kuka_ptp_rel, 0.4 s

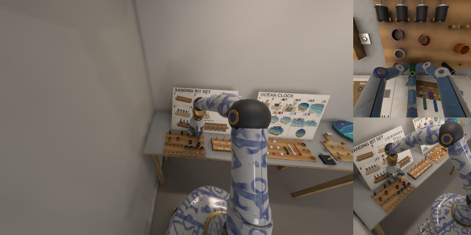R joints -18 38 13 92 -10 51 -41, 508 239 890, 0 1 -100, 24 97 1, 21, tips 0 -18 146, 16 9 146, -16 9 146. Torso joints 516. Base. Camera 15 180 1541, 64 25 -72, 36 -93 0

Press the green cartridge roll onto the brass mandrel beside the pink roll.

PTP_REL {A1 0.03, A2 0.05, A3 0.00, A4 0.01, A5 -0.01, A6 -0.06, A7 -0.03}
GRIP(11.7)
SET_thumb({thumb_x 0.0, thumb_y 4.4, thumb_z 0.0})
SET_index({index_x -4.1, index_y -2.1, index_z 0.0})
SET_middle({middle_x 4.1, middle_y -2.1, middle_z 0.0})
